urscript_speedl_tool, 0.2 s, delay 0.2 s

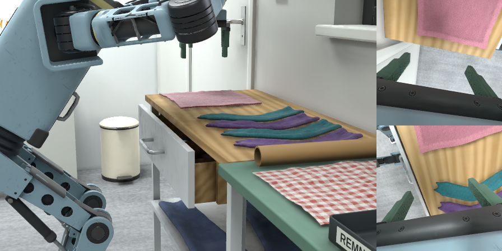R 45 133 1486, -1 100 4, 96 0 27, 110. L 66 135 1870, 2 99 -10, -97 0 -26, 110. Base. Camera 1085, 0 22 97, 100 0 0

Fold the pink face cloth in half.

speedl(in_tool([0.055, 0.114, 0.067, 0.01, -0.04, -0.04]), a=5) # right
rq_move(46) # right
speedl(in_tool([0.042, -0.064, 0.110, -0.02, -0.10, -0.05]), a=5) # left
rq_move(74) # left
set_base([0.000, 0.000, 0.00])
